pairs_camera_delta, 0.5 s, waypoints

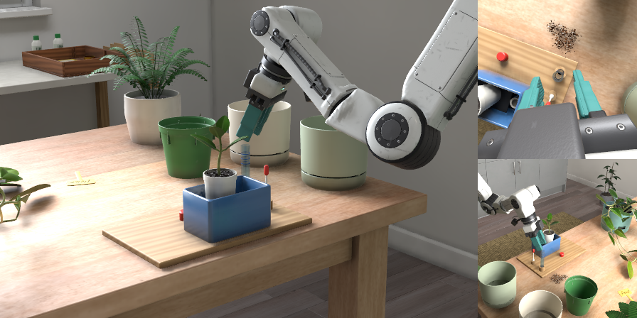R 22 -57 1561, -38 83 41, 38 -26 89, 44. Camera 532, -1 -96 -27

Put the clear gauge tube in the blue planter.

position x=-9 y=+37 z=+14 rotation rx=+0.0 ry=-0.1 rz=+0.1 grip=-8
